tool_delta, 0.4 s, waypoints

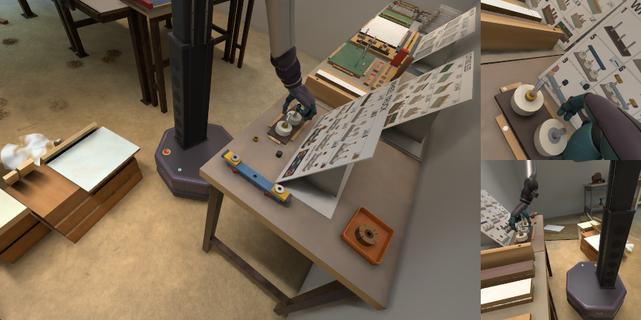R 302 539 668, 0 100 0, 98 0 -19, 68, tips 15 5 125, 24 88 126, 6 88 126, -10 40 61, -22 39 55. Base. Camera 1412, 13 78 61, 99 -17 0

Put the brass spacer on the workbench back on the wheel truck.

R501500452500500500501t500499500i500501500m500501500r500500503l501500503 B500500500
